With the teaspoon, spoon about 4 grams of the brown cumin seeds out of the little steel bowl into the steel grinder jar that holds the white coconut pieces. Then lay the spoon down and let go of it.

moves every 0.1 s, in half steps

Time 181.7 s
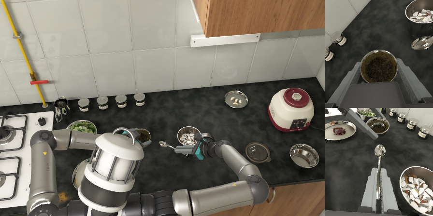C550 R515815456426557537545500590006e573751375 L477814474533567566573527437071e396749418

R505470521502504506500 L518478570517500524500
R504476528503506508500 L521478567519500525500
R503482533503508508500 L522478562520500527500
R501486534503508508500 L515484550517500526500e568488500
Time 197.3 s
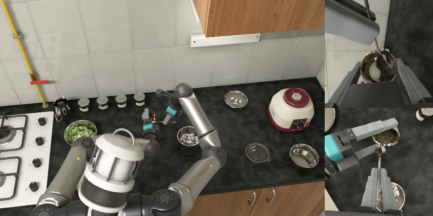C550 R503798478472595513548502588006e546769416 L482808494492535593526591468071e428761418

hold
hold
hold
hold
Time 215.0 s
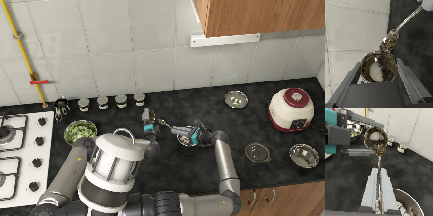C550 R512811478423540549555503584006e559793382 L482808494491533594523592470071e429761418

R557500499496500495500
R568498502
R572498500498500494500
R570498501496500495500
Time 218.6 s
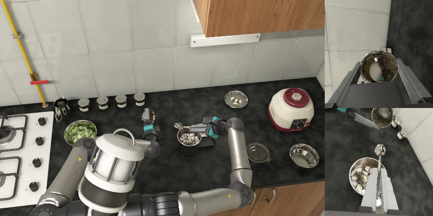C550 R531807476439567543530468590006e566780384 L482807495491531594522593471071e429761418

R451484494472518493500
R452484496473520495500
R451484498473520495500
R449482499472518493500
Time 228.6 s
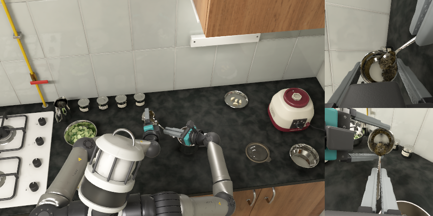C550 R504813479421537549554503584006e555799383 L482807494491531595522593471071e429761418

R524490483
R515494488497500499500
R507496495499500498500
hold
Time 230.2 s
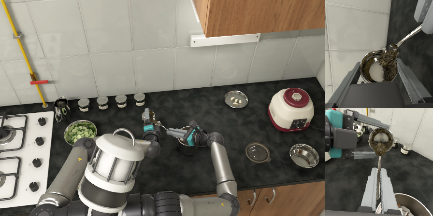C550 R506812477422539549554503584006e558796381 L482807494491531594522593471071e429761418

hold
hold
hold
hold
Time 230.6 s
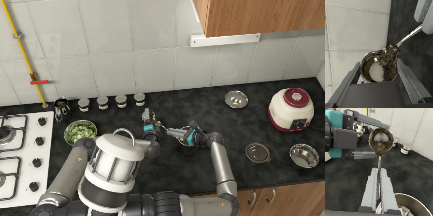C550 R506812477422539549554503584006e558796381 L482807494491531594522593471071e429761418

hold
hold
hold
hold
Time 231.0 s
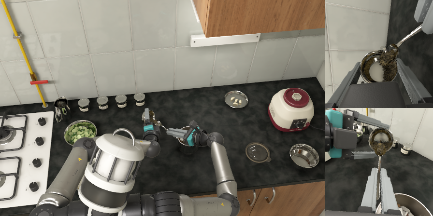C550 R506812477422539549554503584006e558796381 L482807494491531594522593471071e429761418

hold
hold
hold
hold
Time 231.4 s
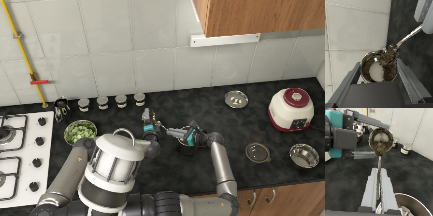C550 R506812477422539549554503584006e558796381 L482807494491531594522593471071e429761418

hold
hold
hold
hold
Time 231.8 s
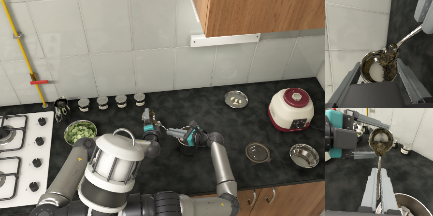C550 R506812477422539549554503584006e558796381 L482807494491531594522593471071e429761418

hold
hold
hold
hold
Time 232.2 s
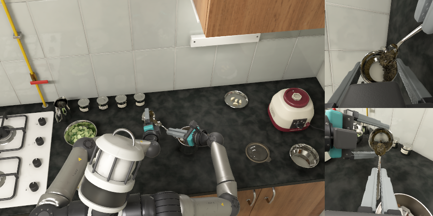C550 R506812477422539549554503584006e558796381 L482807494491531594522593471071e429761418

hold
hold
hold
hold
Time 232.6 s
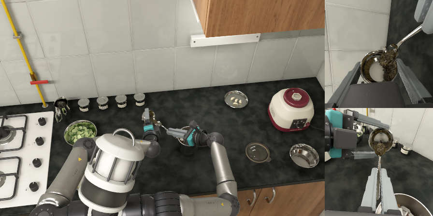C550 R506812477422539549554503584006e558796381 L482807494491531594522593471071e429761418

hold
hold
R508500499
R519500500
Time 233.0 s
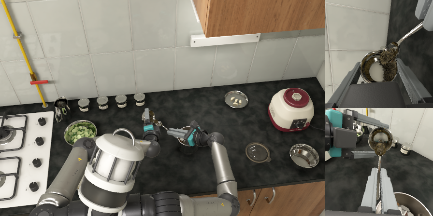C550 R508812477422539549554503584006e558796381 L482807494491531594522593471071e429761418

R534500501499502498500
R547500503497502497500
R558498503496500495500
R567496504
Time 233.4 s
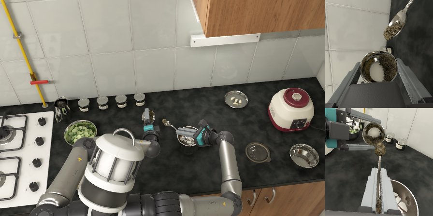C550 R519812477423542549555503584006e560794381 L482807494491531594522593471071e429761418

R572496505496500495500
R573496504496500495500
R571498503498500494500
R569498504498500494500
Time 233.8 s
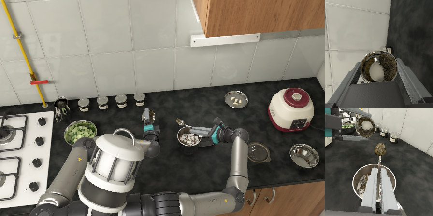C550 R535811478425546548555503584006e561789384 L482807494491531594522593471071e429761418

R563498504496500495500
R552500503
R537500502499500496500
R522500503502496495500
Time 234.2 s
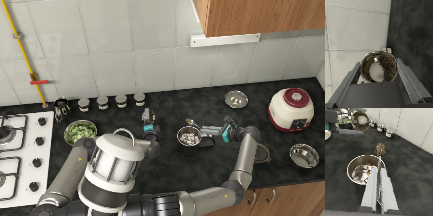C550 R545810478426548547555502584006e561785388 L482807494491531594522593471071e429761418

R511498502526484483500
R503500501551468470500
R500500500567458460500
R498500501575452455500
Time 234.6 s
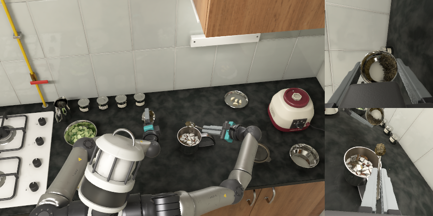C550 R546810478426548547527457586006e561786390 L482807495491531594522593471071e429761418

R497500499578448452500
R500500500578448452500
R501500502578450452500
R500500500579450453500
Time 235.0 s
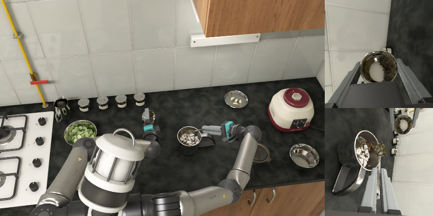C550 R546810478426549547474416547006e559787391 L482807495491531594522593471071e429761418

R499500498579448453500
R500500500573452455500
R501500502547472471500
R500498500513494494500
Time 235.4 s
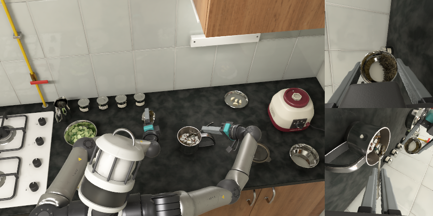C550 R546810478426548547445417499006e558788391 L482807495491531594522593471071e429761418

R499500498469520519500
R500500500437540539500
R500500500423548546500e508488497
R500500500422550548500
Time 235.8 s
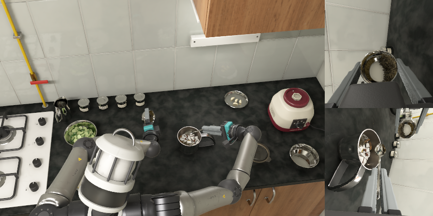C550 R546810478426549547477417551006e559787391 L482807495491531594522593471071e429761418

R500500500422550548500
R497500499427548545500
R496498499450534526500
R488498496475518509500
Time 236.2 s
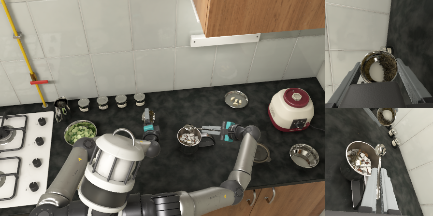C550 R545810478427550547517446583006e561786389 L482807495491531594522593471071e429761418

R477494495483514500500
R466490493480516496500
R459488491475518494500
R455488492473520495500
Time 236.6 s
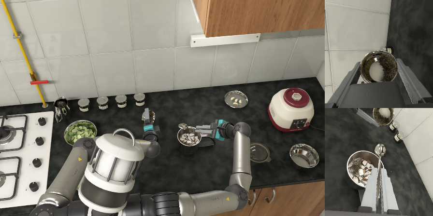C550 R537808477435560547526460588006e564785384 L482807494491531594522593471071e429761418

R453488493473520495500
R453488493473520495500
R452486496473522495500
R452484496471522495500
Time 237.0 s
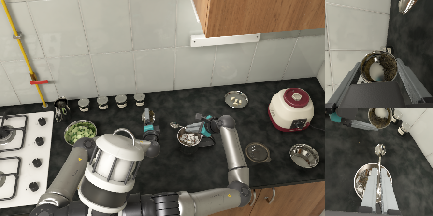C550 R526806476445572542539477589006e566780385 L482807494491531594522593471071e429761418

R450484496471522495500
R451484498473522495500
R451484498475520494500
R451484500475520494500
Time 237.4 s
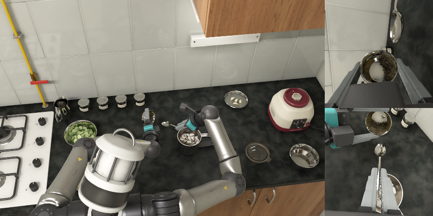C550 R515802475454582534553494585006e562778394 L482807494491531594522593471071e429761418

R453486506474518492500
R456486509475514488500
R465488514478510480500
R472490516481506477500
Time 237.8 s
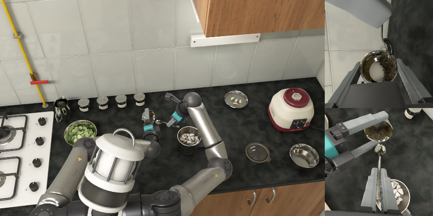C550 R506800478467592522561502580006e551777408 L482807494491531594522593471071e429761418

R479494514487502481500
R488496508494502487500
hold
hold
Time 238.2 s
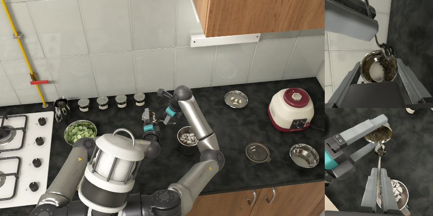C550 R504799479475595518562501579006e545774415 L482807494491531594522593471071e429761418

hold
R498500501498500501500
hold
R500500500
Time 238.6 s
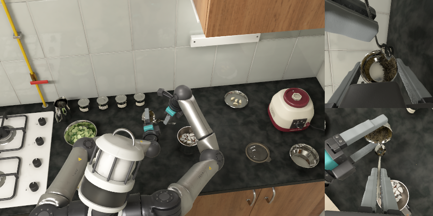C550 R504799479474595517562502579006e544774415 L482807495491531594522593471071e429761418

hold
hold
hold
hold
